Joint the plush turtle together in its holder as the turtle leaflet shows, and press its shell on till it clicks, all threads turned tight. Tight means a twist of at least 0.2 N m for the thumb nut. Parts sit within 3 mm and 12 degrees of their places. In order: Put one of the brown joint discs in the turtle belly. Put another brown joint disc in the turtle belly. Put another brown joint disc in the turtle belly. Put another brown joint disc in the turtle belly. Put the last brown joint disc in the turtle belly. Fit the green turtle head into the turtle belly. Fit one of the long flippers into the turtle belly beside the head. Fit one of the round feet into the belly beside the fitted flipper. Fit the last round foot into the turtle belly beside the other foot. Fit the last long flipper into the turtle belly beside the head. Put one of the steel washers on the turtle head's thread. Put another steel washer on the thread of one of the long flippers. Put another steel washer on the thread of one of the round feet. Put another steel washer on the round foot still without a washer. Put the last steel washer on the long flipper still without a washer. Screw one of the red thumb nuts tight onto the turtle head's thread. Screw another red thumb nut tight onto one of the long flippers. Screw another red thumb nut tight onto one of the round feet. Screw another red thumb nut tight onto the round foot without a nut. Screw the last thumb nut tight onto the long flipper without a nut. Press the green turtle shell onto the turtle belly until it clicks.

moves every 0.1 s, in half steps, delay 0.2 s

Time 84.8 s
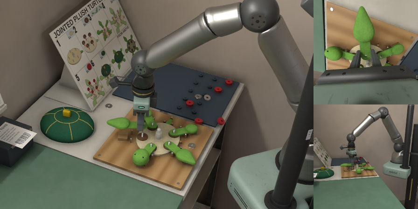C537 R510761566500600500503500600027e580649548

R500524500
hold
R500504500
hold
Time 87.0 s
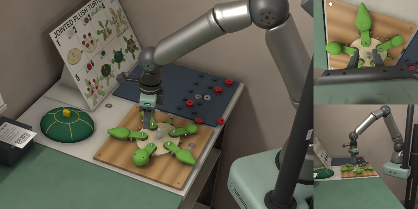C537 R520756565499600500508500600037e590643547

R603510485
R602514487
R595520488
R565534492
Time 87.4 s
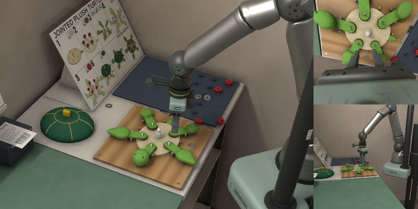C537 R545759562499600500508500600037e604636544

R530544496
R510530499
hold
R500500500
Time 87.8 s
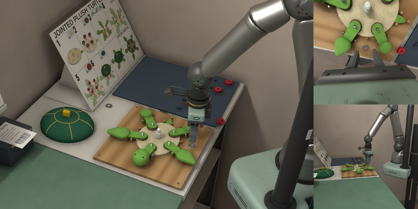C537 R552766561500600500508500600037e605636544

hold
hold
hold
R500520500
R502540499
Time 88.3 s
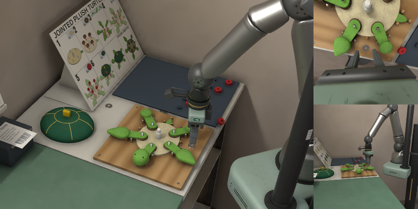C537 R552766561500600500508500600037e605636544

R500542500
R500530500
R500516500
hold
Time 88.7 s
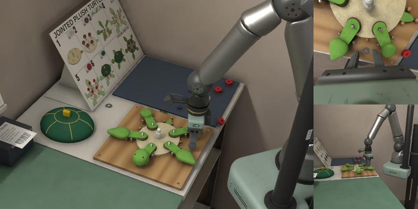C537 R552773561500600500508500600037e598639546

hold
R500502500500500500463
hold
hold
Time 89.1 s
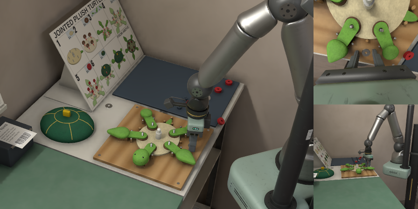C537 R552774561500600500508500600032e597639546

hold
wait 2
R500476500
R496450499
R475438494
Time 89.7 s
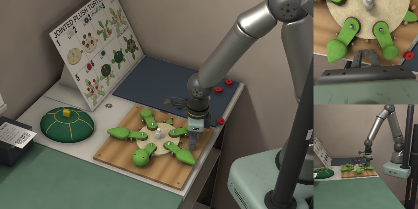C537 R552772561500600500508500600023e599638545

R449442488
R426462484
R410482481
R402494480
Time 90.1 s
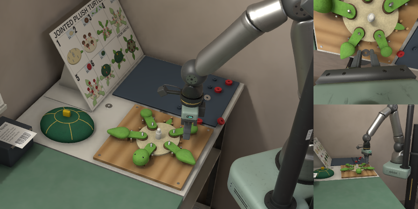C537 R539760558500600500508500600023e603637543

R408496480
R428504483
R450510490e461520491
R475508496e478510491
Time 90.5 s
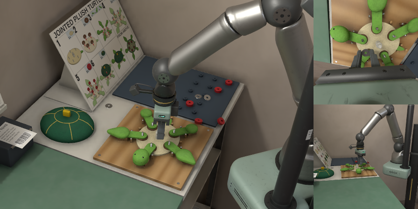C537 R523760554500600500508500600023e590642543

Re495502498
hold
R500500500
R500502500
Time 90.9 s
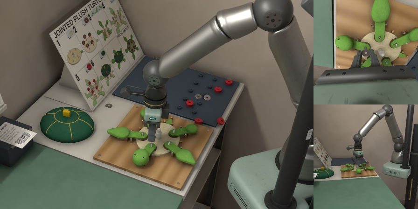C537 R519761554500600500508500600023e587643542

R500518500
R501532502
R501532502
R500522500
R502512499
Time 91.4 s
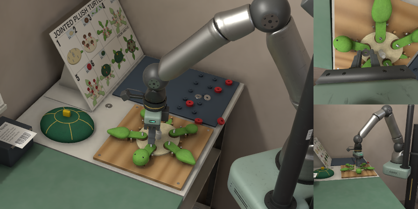C537 R519766554500600500508500600023e584645543

hold
R500502500
hold
hold
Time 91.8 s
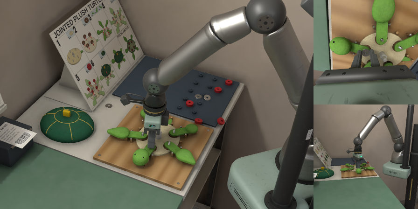C537 R519768554500600500508500600022e583646543

hold
R500506500
R500512500500500500510
R500510500
hold
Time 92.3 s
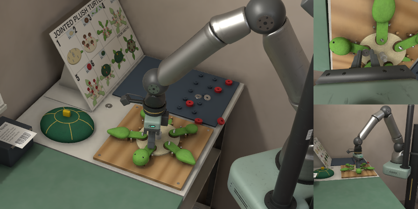C537 R519769554500600500508500600025e582646543

hold
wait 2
R500474500500500500505
R497446503
R486434522
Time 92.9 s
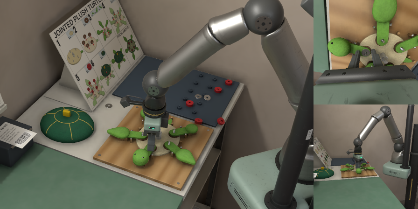C537 R519768554500600500508500600035e583646543

R473440543
R458470566
R448502580
R442518588
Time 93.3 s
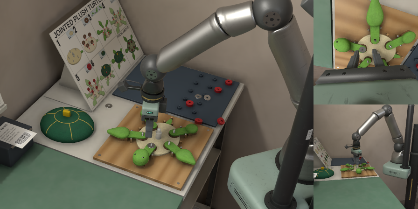C537 R515756561500600500508500600037e585645546

R444516588
R444516588
R444518588
R441518586
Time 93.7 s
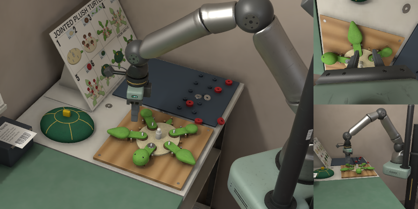C537 R501759582500600500508500600037e574655555

R441516586
R444516588
R448518582e456574539
R462528560e463566528
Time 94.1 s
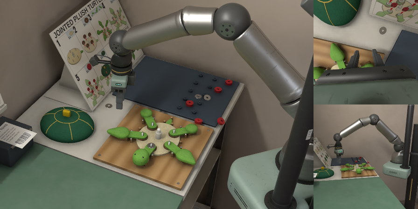C537 R490762599500600499508501600037e564669566

R476536534e478548521
R488524515
hold
hold
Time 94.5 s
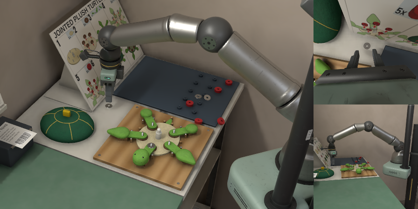C537 R483769611500600499508501600037e558680571

hold
R500520500
R500538500
R500542500
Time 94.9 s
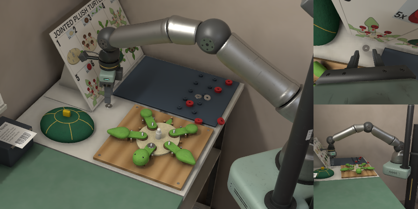C537 R482770611500600500508500600037e558681571

R500530500
R500518500
hold
R500502500500500500463
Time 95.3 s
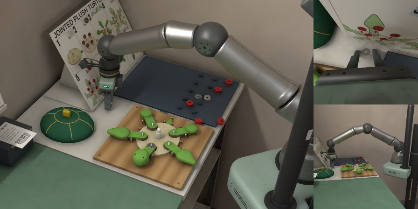C537 R482777611500600500508500600037e556684572

hold
hold
hold
hold
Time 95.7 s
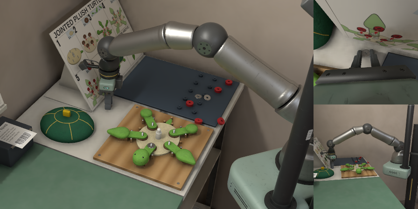C537 R482777611500600500508500600022e556684572

hold
R500476500
R503452497
R520440478
R540446456
R555458440
